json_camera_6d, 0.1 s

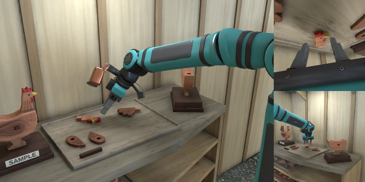R -124 65 1141, -56 75 33, -4 38 -92, 50. Camera 565, -1 -92 -38
{"arm": {"position": [-0.124, 0.065, 1.141], "rotation": [0.825, 0.533, 0.187, -0.037, 0.382, -0.924], "gripper": 0.050}}

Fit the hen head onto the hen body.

{"arm": {"position": [-0.126, 0.070, 1.142], "rotation": [0.824, 0.534, 0.187, -0.037, 0.382, -0.924], "gripper": 0.050}}
